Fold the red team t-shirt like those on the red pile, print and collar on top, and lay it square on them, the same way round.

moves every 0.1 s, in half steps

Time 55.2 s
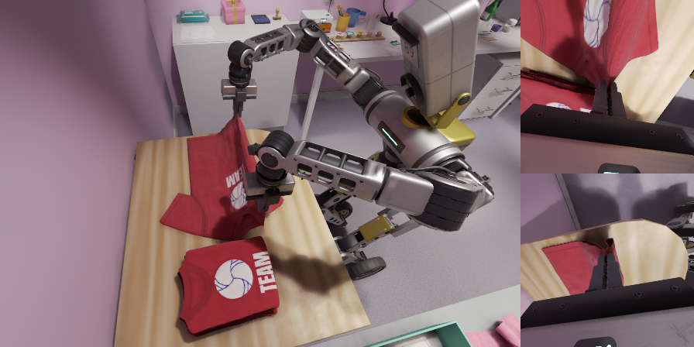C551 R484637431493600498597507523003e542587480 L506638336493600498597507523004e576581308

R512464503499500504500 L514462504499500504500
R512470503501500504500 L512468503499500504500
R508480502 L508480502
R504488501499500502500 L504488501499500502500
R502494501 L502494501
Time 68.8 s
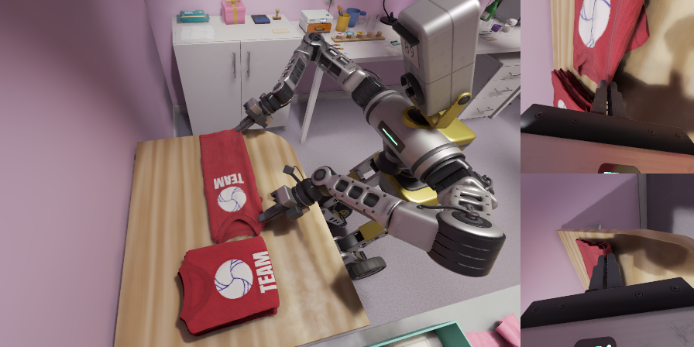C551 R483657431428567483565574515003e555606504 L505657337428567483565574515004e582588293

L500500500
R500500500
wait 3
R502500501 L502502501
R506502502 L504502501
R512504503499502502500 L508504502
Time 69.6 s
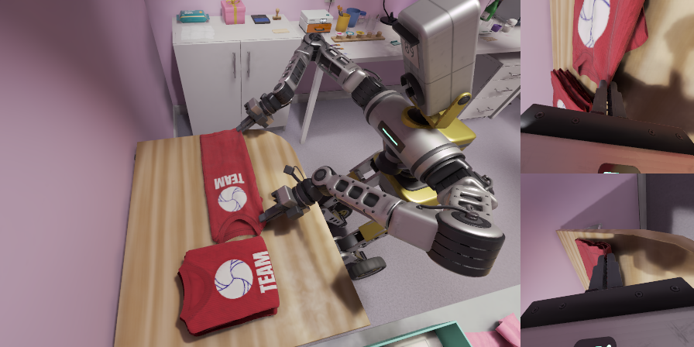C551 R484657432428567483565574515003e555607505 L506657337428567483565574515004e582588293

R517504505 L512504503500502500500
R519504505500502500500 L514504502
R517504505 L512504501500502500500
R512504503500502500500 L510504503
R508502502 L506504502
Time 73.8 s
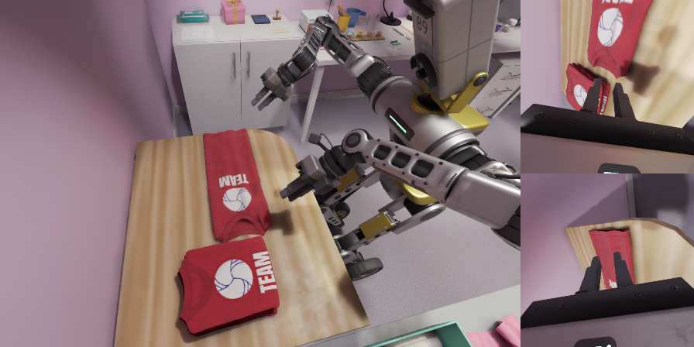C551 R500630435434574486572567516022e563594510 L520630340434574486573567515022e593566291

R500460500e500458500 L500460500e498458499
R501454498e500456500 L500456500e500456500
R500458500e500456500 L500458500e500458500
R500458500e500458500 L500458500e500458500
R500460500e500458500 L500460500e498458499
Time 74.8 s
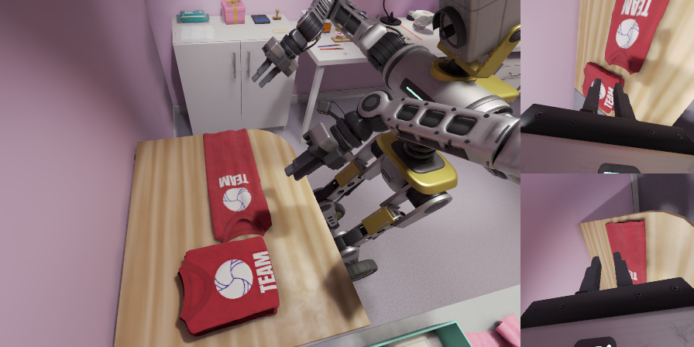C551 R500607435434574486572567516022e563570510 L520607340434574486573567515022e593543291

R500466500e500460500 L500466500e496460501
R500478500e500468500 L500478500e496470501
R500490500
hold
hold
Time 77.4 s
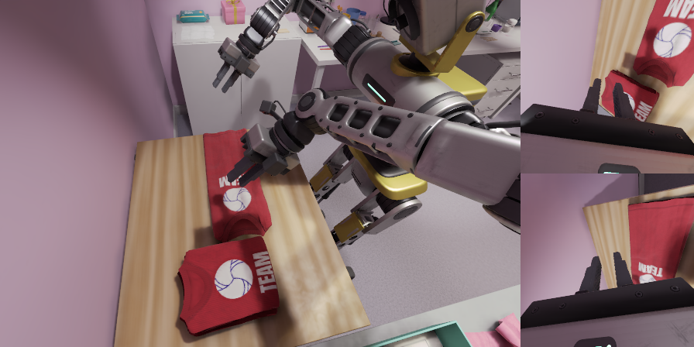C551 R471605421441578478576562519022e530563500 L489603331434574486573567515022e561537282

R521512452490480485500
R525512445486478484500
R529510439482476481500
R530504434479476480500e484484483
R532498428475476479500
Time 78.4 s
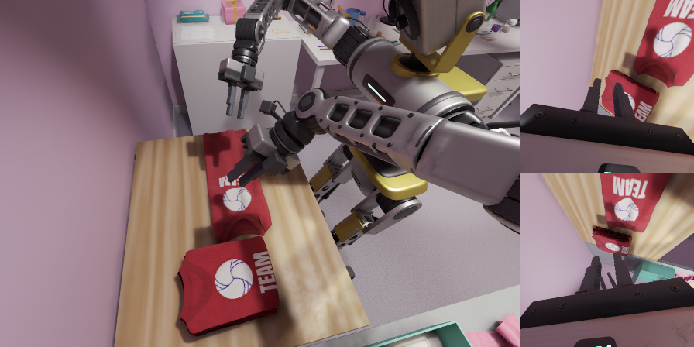C551 R485602382487566426585546527022e520559490 L489603331434574486573567515022e561537282

R503452418455494482500e472496472
R490448423455502484500e473498470
R476446427455510484500e471502467
R462446434457516484500e472502466
R445450442460522487500e472504466
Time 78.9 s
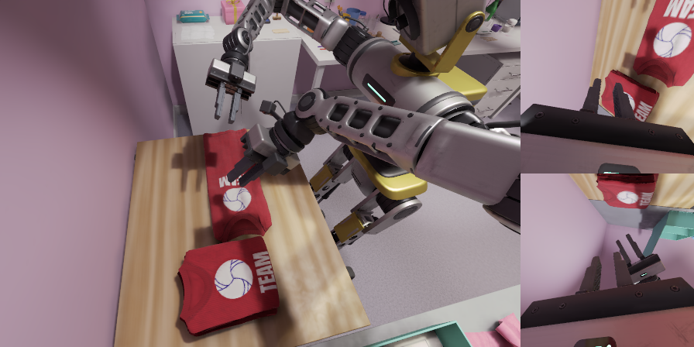C551 R479588362489534406592539503022e512558481 L489603331434574486573567515022e561537282

R432460451464530486500e471508461
R422476460471538486500
R413492470477544484500e474508460
R408510481484546481500e474516460
R409532492493548480500e475514456
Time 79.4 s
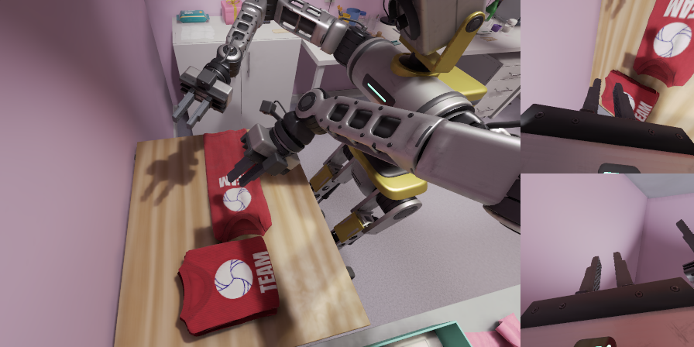C551 R457585354458518411590523462022e505560471 L489603331434574486573567515022e561537282

R415552502502550478500e476516456
R425572511511550476500e478518457
R440590517520548472500e480518457
R459598522527544468500e481518454
R477594523530540465500e484514452
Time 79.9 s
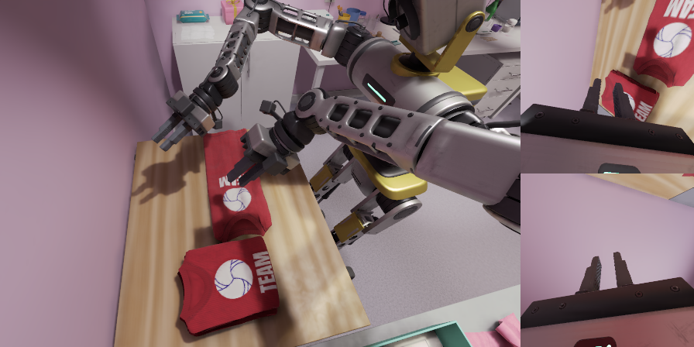C551 R441607357432544441570512430022e499565459 L489603331434574486573567515022e561537282

R493576517530536465500e486510451
R510552509528530464500e488504445
R529536501529526462500e490502444
R544530499529520460500e494498447
R552530506528516456500e496494451
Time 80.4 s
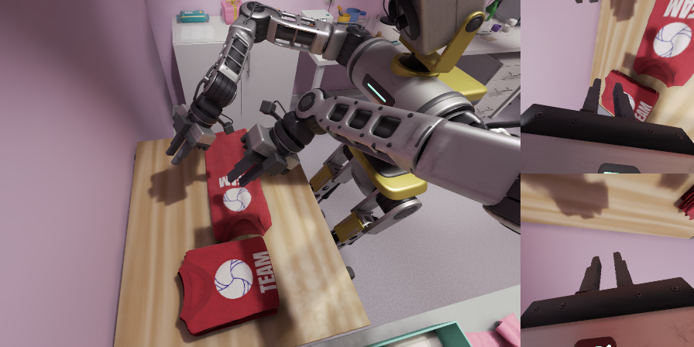C551 R446618359441575470556512418022e496567445 L489603331434574486573567515022e561537282

R543524524525518455500e499490465
R529518547522524456500e501486480
R519512559517528459500e502484492
R519504559514528462500e502484499
R521498553512526464500e502484499
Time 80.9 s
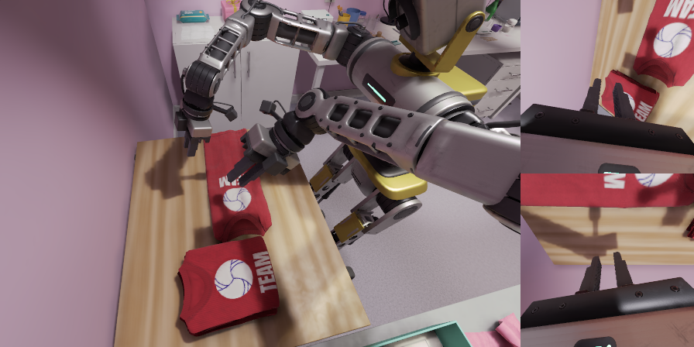C551 R454623370471596495542508409022e496563440 L489603331434574486573567515022e561537282

R521492545509522465500e502486499
R522488535506520469500e504484499
R523486529505516472500e502488499
R521484522503514474500e502490499
R518484517502512478500e502490499
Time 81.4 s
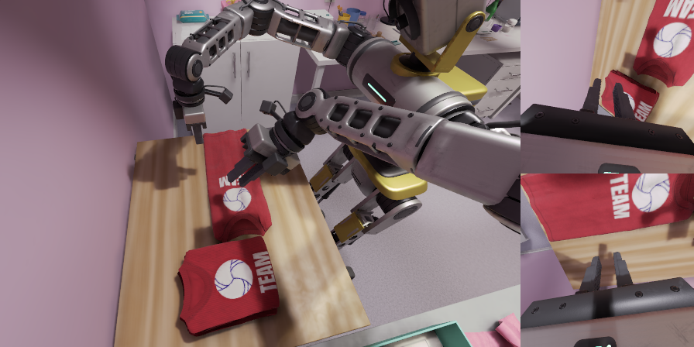C551 R460619379499600503527503404022e497560440 L489603331434574486573567515022e561537282

R517484513501508482500e502490499
R516484510500506484500e502490499
R510488509499506487500
R507492506500504492500
R505494503500502494500
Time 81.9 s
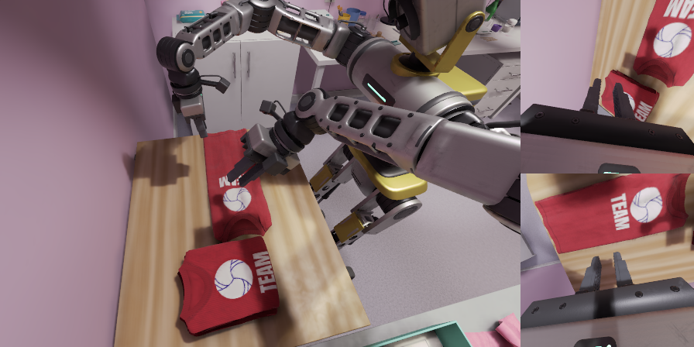C551 R463616382513599503521500402022e497558440 L489603331434574486573567515022e561537282

hold
hold
R500502500500500500533 L501502504501498498533
R501502498 L503504511502494499500
R501500496 L504506524505490497500
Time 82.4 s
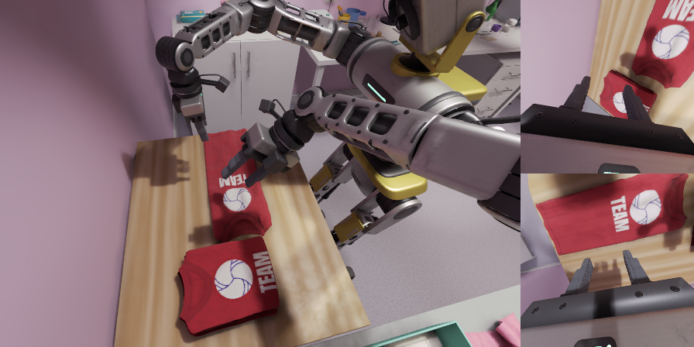C551 R464616382514599503521500402055e497558440 L489603333435575485573566518055e560536283

R502500494 L506508533509484496500
R502502494 L507512543512478495500
R500506492 L509516552512474493500
R500508492 L510518556514470493500
R502508492 L512520557515468492500
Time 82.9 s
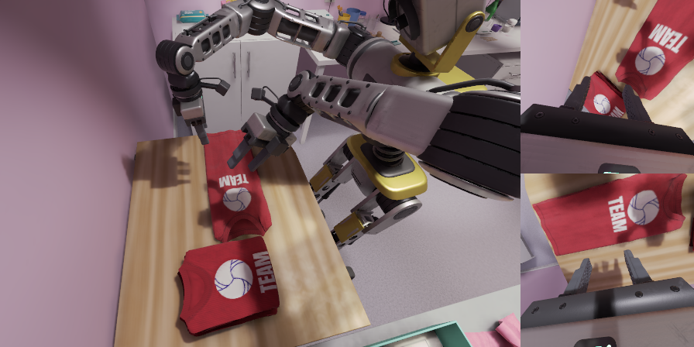C551 R464617380514599503521500402055e497559439 L491607346444580480569559542055e550536294

R503508490 L512522557515468492500
R503512490 L512524555517470492500e467504555
R502514492 L511524553516470494500e470506550
R502514494 L509524550516468494500
R502516494 L510526548515468492500
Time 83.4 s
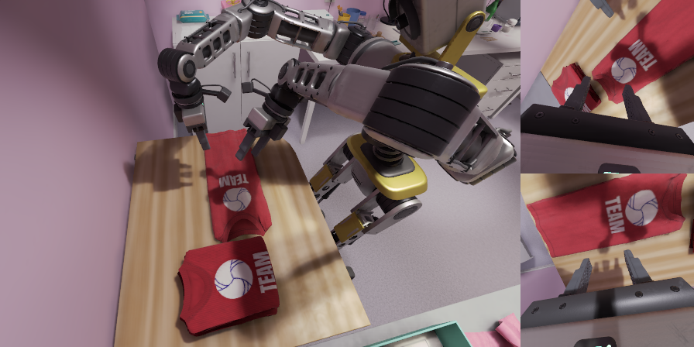C551 R465620378514599503521500402055e497560437 L494614360456587478557546568055e541538308

R502518494 L508528546515470492500
R502520494502500501500 L509528542517470492500
R502520494 L510528540517468492500
R502522494 L509530538517468492500
R502522494 L507530537516470494500
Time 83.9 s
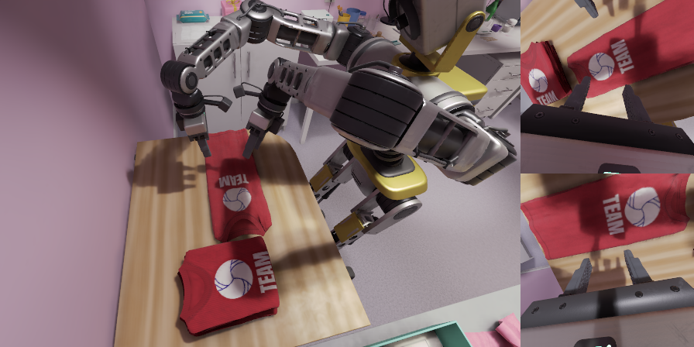C551 R465625377514599504521501402055e496563435 L496621370468592479539533586055e534544317

R502524494 L508530533516470494500
R502524494e501504496 L508532531515470492500
R501524496 L507534527515470492500
R501524498 L506532524517468492500
R501526498 L504532522517468492500
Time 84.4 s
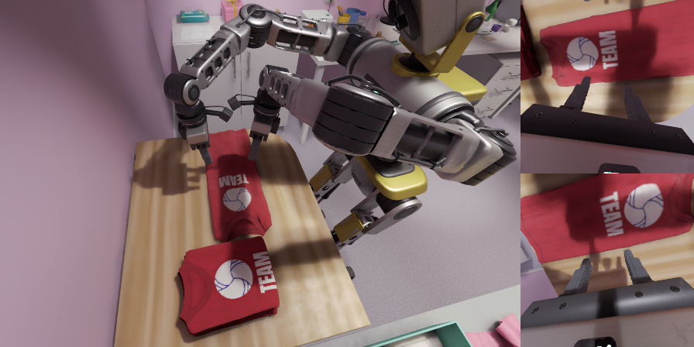C551 R466632375514599504521501402055e496565434 L498630378481597486511516598055e531552321

R501528498 L505534520515470492500
R501526498 L506534516514470493500
R501528498 L505534512516468494500
R501528498 L504534509516470494500
R500528500 L501534504514474493500
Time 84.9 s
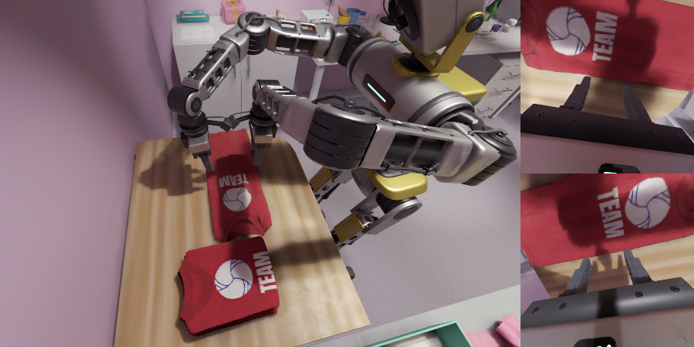C551 R466639375514599504521501402055e495569433 L500639382490599496484502599055e528559321

R500532500 L501536502507484496500
R500536500 L499538502e496514507
R500538500 L499540502
R499538502e500512494 L500538500500500500500
R500536500 L501534498
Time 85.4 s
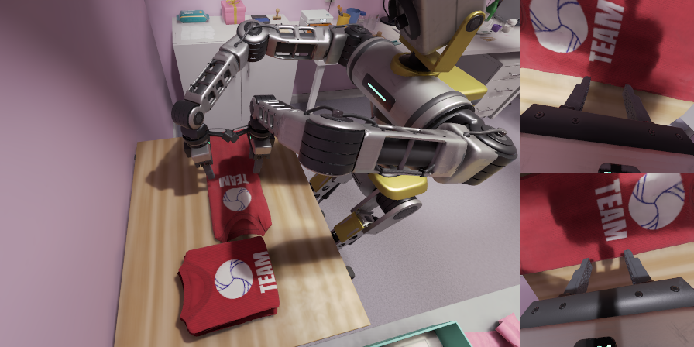C551 R466648375514599504521501402055e495574432 L500648382492600498479501598055e527564321

R500528500 L500526500
R500520500 L500518500
R498510499 L500510500
R500506500 L500506500
R500502500
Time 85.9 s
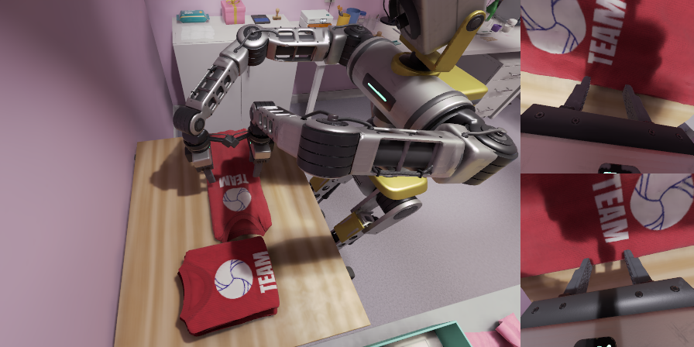C551 R466653375514599504521501402055e495576431 L500653382492600498479500598055e527567322

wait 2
R500500500 L501502502
R499504502 L499504502
R499510504 L499508504
R498514508 L498514506
R498518508 L498520508
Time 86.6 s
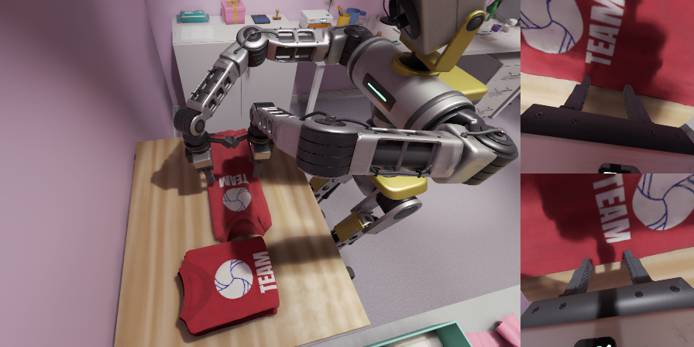C551 R465654376514599503521500402055e495577432 L500654383492600498479500598055e526568323

R498522506 L498522506
R499526504 L499524504
R499524502 L500524500
R500520500 L500522500
R500518500 L500518500
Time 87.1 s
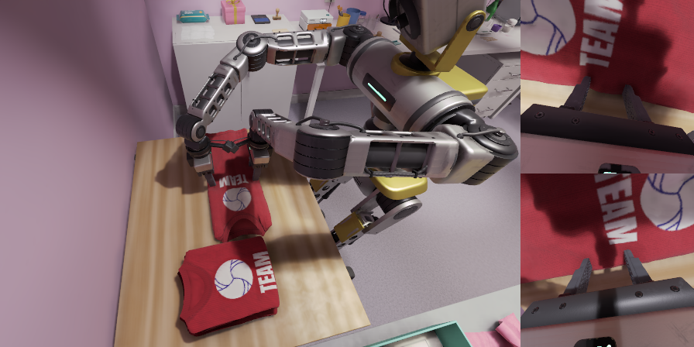C551 R465661377514599504521501402055e495581431 L499661384492600498479500598055e526572325

R500512500 L500512500
R500508500 L500508500
hold
hold
hold
R500506500500500500497 L500506500501500498497
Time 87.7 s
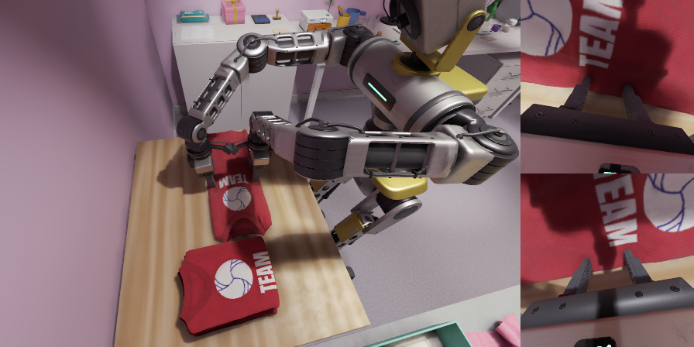C551 R465662377514599503521500402055e495582431 L499662384491600498479500598055e526573325

hold
R500506500500500500497 L501504498500500500497
hold
R499506502500500500497 L501506498500500500497
hold
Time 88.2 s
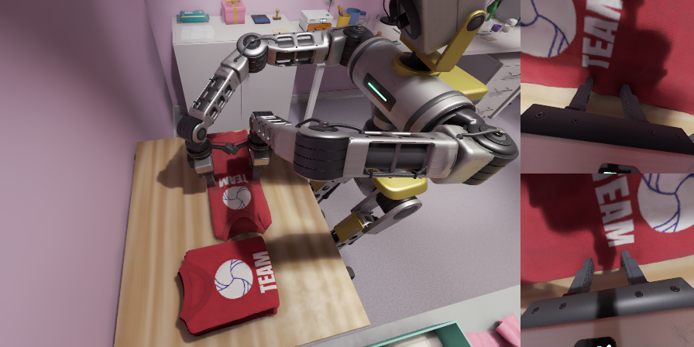C551 R465662377513599503521500402047e495582431 L499662384491600498479500598046e526573325

R499506502502500501497 L502506499499500498497
hold
R499506502500500500497 L500506500500500500497
hold
R500506500501500498497 L501504498500500500497
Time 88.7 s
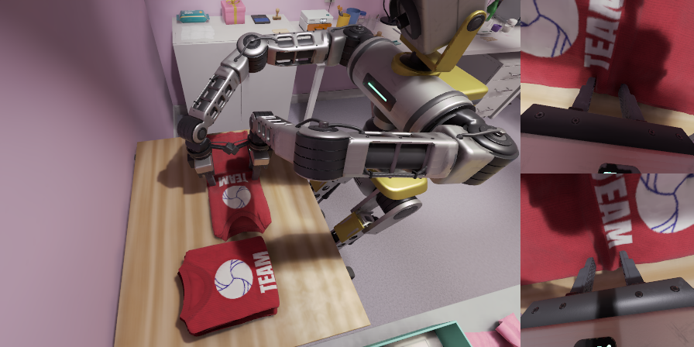C551 R465662377513599503521500402041e495582431 L499662384491600498479500598040e526573325

hold
R500506500500500500497 L501506498501500498497
hold
R499506502500500500497 L501506498498500499497
hold
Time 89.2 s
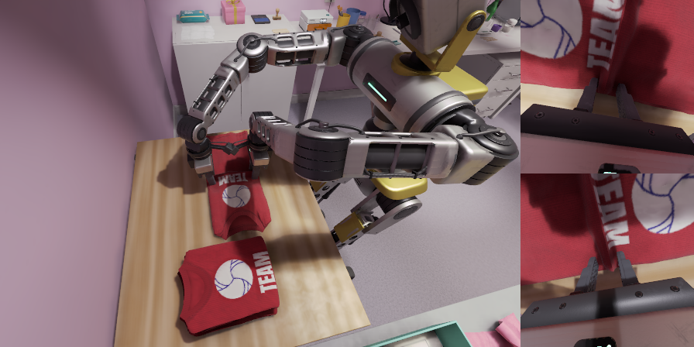C551 R465662377513599503521500402033e495582431 L499662384491600498479500598032e526573325

R499506502502500499497 L501506498500500500497
hold
R502506501500500500497 L501506498501500498497
hold
R499506502500500500497 L500506500498500499497
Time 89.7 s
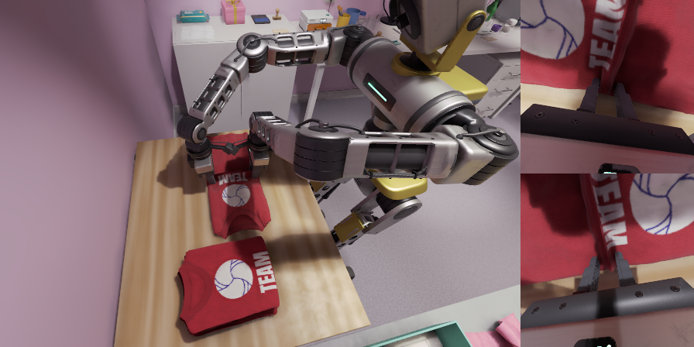C551 R465662377513599503521500402027e495582431 L499662384492600499479500598027e526573325

hold
R499506502501500498497 L501506498500500500497
hold
R500506500502500501497 L502506499501500498497
hold
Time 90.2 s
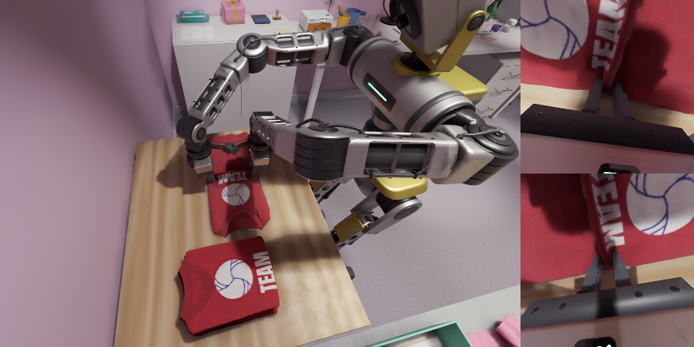C551 R465662377513599503521500402019e495582431 L499662384491600498479500598019e526573325

R502506501500500500497 L501506498498500499497
hold
R499506502500500500497 L501506498501500498497
hold
R499506502501500498497 L502506499500500500497
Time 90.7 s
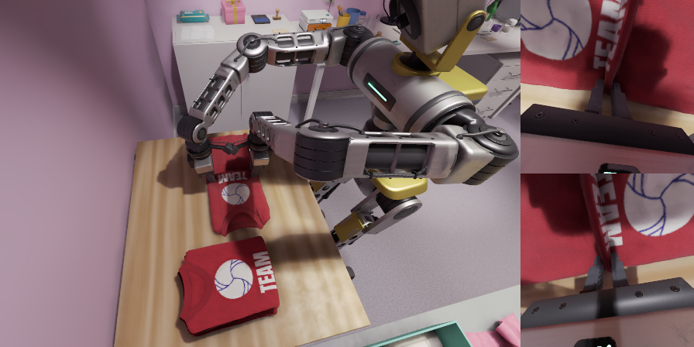C551 R465662377513599503521500402014e495582431 L499662384492600499479500598014e526573325

hold
R500506500500500500497 L500506500498500499497
hold
hold
L502506499501500498500
